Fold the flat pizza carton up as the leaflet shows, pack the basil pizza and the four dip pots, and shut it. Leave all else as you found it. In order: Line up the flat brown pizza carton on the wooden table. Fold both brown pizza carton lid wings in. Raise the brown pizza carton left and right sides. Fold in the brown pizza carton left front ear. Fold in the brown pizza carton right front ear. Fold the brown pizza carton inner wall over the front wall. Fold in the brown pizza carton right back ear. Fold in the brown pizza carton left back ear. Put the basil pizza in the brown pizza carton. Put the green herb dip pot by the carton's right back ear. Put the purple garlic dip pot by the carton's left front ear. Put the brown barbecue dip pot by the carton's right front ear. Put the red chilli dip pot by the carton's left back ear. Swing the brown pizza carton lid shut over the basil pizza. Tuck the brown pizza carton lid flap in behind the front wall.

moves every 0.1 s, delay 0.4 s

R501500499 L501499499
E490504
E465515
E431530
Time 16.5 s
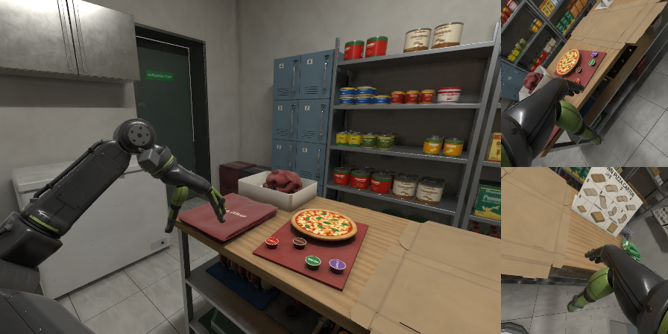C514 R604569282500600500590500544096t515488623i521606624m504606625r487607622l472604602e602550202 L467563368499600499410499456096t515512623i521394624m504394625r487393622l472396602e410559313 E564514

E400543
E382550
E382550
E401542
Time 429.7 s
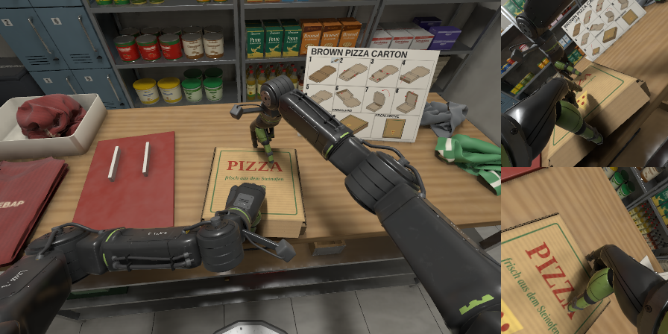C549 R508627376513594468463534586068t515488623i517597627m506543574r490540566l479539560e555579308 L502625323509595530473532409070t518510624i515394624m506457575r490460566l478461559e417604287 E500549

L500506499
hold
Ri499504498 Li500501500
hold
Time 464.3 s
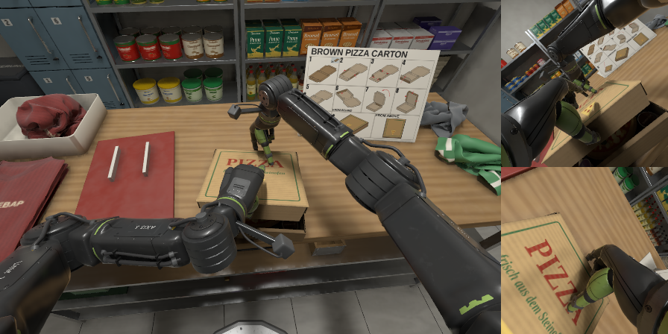C549 R508627374515592465465538586067t515488623i517596626m506543574r490540566l479539560e555579308 L502609324515587548474550417066t513508623i515397625m506457575r490460566l478461559e415601289 E500549

L500506488
Ri499500500 Lt501502499
Lt501501500
hold
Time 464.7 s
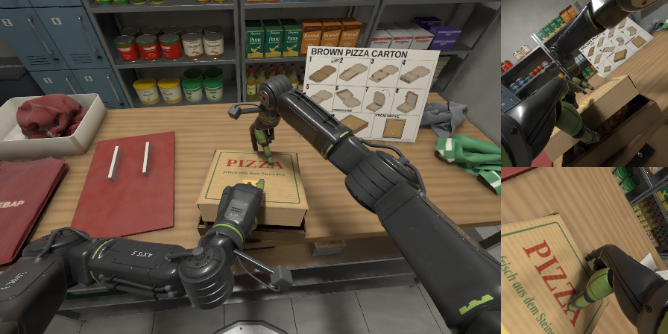C549 R508627374515592465465538585066t515488623i517595626m506543574r490540566l479539560e555579308 L502614316516584552475554420068t514510623i515397625m506457575r490460566l478461559e414606284 E500549

hold
Ri499500500
R501498498
Ri499501499
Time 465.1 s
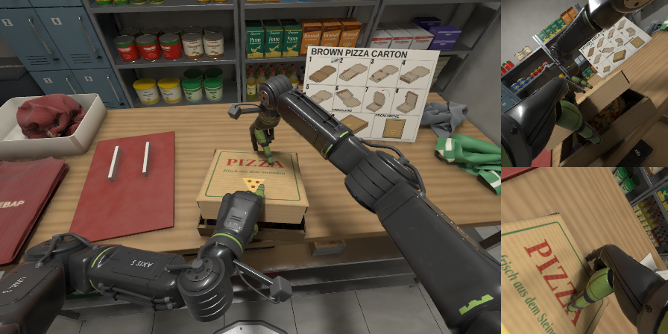C549 R508627374515592465465538585068t515487623i516596626m506543574r490540566l479539560e555579309 L501615315516584552475554420070t515512623i515397625m506457575r490460566l478461559e414606283 E500549

Ri500506498
Ri500508498
hold
Ri500503499
hold
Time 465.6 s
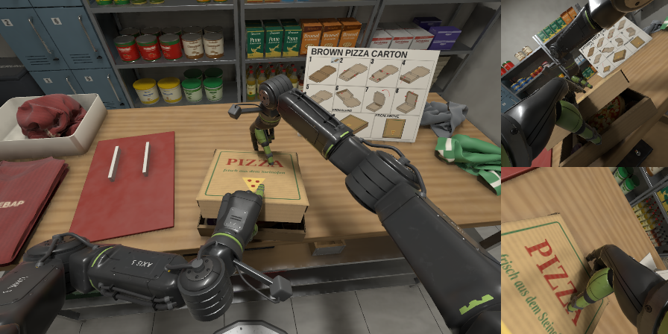C549 R508627374515592465465538585068t515488623i515598625m506543574r490540566l479539560e555579309 L501615315516584552475554420070t515512623i515397625m506457575r490460566l478461559e414606283 E500549

R500499498 L498496499501500500500
R500499497t499500500 L492489499502500500500
R501499495 L486484499502501500500e485488502
R501499495 L484483500502501499500e482486502
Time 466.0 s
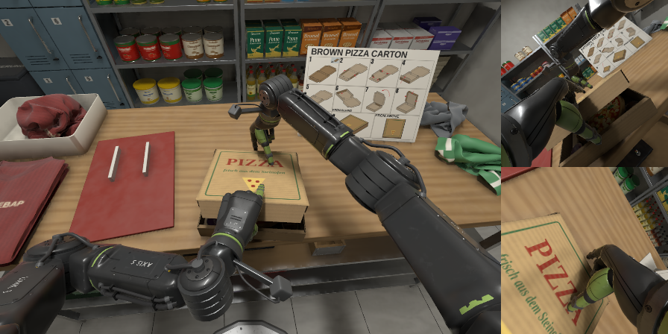C549 R509627374515592465465538585071t515488623i515605624m506543574r490540566l479539560e555579309 L501615316516584552475554420070t515512623i515397625m506457575r490460566l478461559e414606283 E500549

R500499496 L488486500502500499500
L494492500
hold
Rt501500500
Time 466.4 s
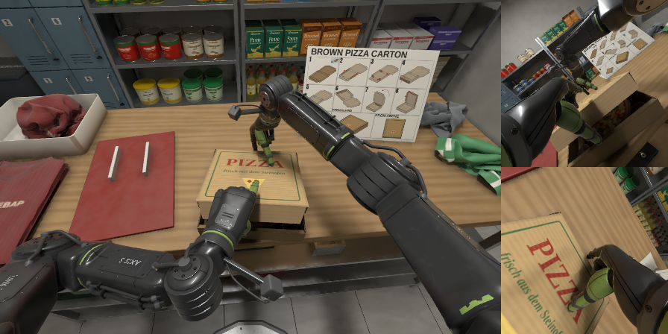C549 R509627372515592465465538585072t515488623i515605623m506543574r490540566l479539560e556580308 L496609316517583554475556421070t515512623i515397625m506457575r490460566l478461559e409603284 E500549

hold
hold
hold
Lm500500502
Li502497499m500497517r500502507l500500502
